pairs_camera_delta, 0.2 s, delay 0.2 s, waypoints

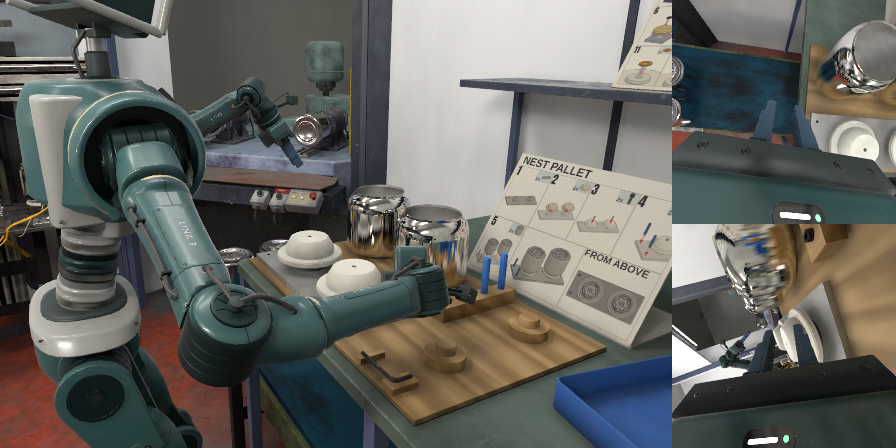R 114 92 945, -4 1 100, 2 100 -1, 27. L -105 -165 1396, 49 75 45, 37 29 -88, 24. Base. Camera 497, 0 -95 -31

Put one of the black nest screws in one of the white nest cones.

R: position x=+55 y=-10 z=+23 rotation rx=-28.2 ry=-15.6 rz=-22.7 | L: position x=+0 y=+1 z=+0 rotation rx=-0.1 ry=+0.0 rz=+0.0 | base forward=-1 left=+0 turn_left=+0.0
